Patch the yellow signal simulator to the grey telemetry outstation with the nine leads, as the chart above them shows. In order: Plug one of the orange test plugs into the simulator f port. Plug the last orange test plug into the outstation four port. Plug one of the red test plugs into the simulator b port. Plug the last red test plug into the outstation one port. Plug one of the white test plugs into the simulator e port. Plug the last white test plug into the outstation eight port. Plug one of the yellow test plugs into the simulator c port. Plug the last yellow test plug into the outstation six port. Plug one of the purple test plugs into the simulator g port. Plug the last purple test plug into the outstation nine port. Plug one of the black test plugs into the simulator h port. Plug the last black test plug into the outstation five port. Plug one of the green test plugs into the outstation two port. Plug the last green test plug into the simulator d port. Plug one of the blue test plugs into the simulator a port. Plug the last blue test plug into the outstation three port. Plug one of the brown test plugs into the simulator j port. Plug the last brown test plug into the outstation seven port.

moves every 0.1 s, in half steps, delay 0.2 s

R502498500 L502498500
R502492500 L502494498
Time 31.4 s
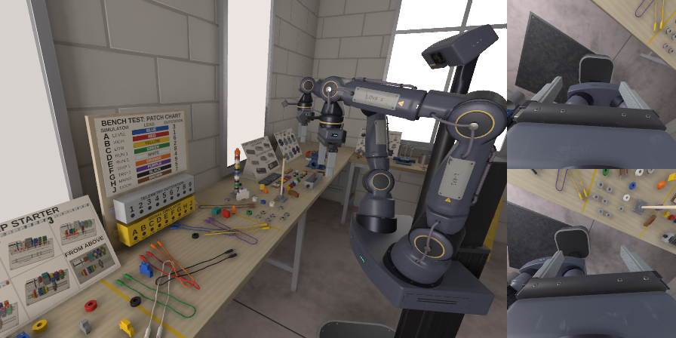C518 R557555531500600500509500600110e633512529 L555558431500600500509500600110e614509381

R502480498e500482500 L502480498e500482500
R502464498e500464500 L502462500e500464500
R504454497e500456500 L504454499e500456500
R504456499e500458500 L504458497e500458500
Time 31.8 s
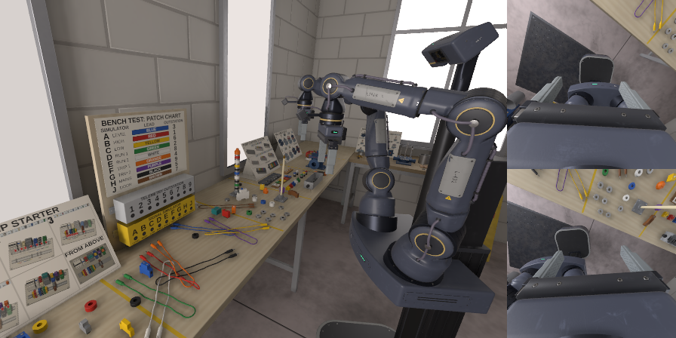C518 R557550531500600500509500600110e633509529 L554553431500600500509500600110e614506381

R502466500e502460500 L502466498e500460500
R502482498e500476500 L502482500e500476500
hold
hold
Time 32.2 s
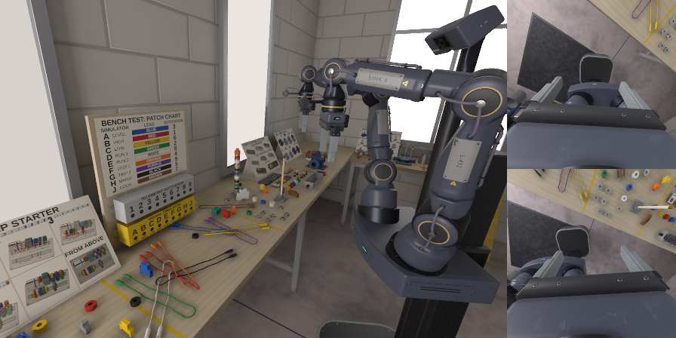C518 R557543531500600500509500600110e633501529 L555546431500600500509500600110e614498381

R502498500
hold
hold
B503502498
B509506493
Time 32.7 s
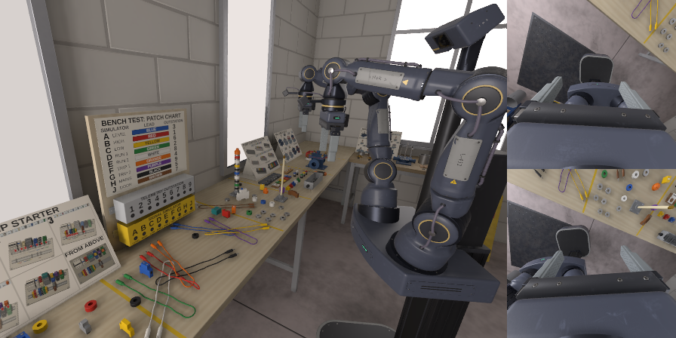C518 R557543531500600500509500600110e633501529 L555546431500600500509500600110e614498381

B518511487
B526516481
B533520476
B539524472
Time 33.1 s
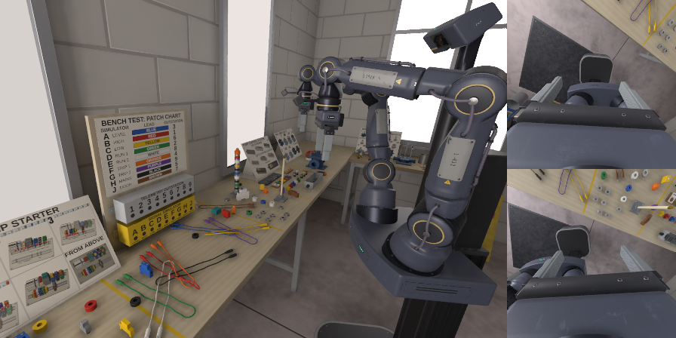C518 R553543531500600500513500599110e629501526 L547546431500600500513500599110e604498379

B545527468
B551530464
B554532461
B557534459
